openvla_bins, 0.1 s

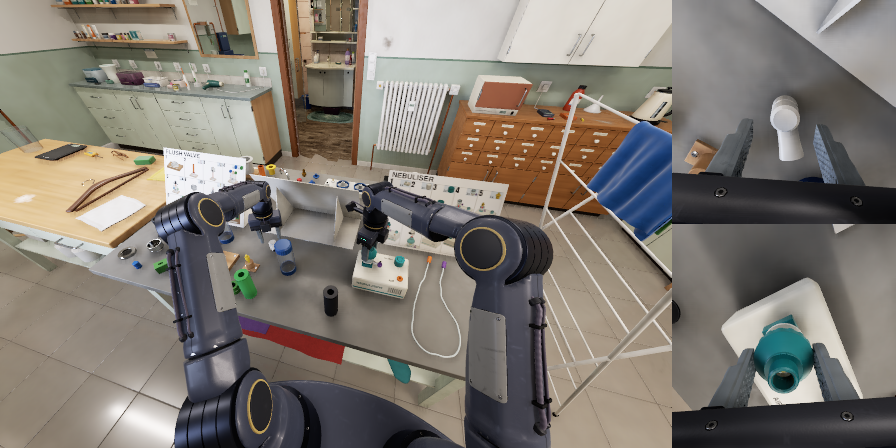R 110 91 737, -1 74 68, 58 -55 60, 50. L -258 56 884, 0 73 68, 97 -17 18, 54. Base. Head 14 43. Camera 708, 0 -73 -68

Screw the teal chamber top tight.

128 129 129 130 154 152 94 128 128 128 128 128 128 126 128 128 128 128 128
